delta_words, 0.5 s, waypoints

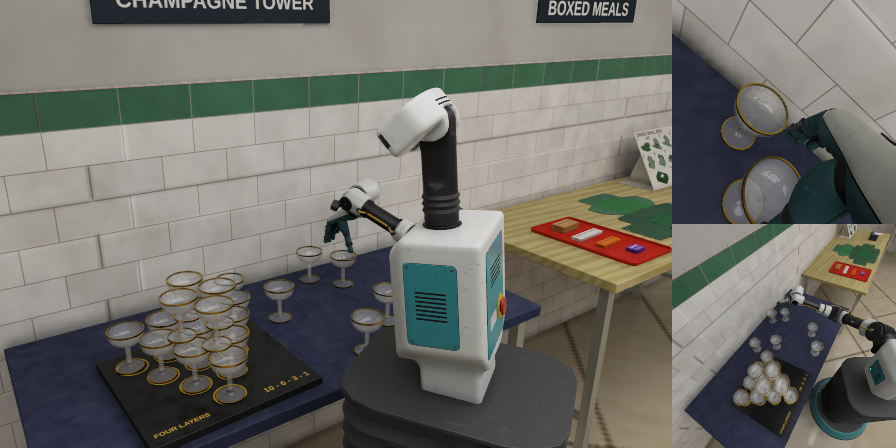R 8 676 1726, 0 100 0, -64 0 77, 96, tips 15 -12 123, 21 105 125, 4 107 126, -12 107 122, -28 105 102. Base. Camera 825, 0 33 94, 100 0 0

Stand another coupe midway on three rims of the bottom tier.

R right 10 down 19 away 12 tipaway 0t500500500i500502499m500500500r500500500l500501499 B500500500
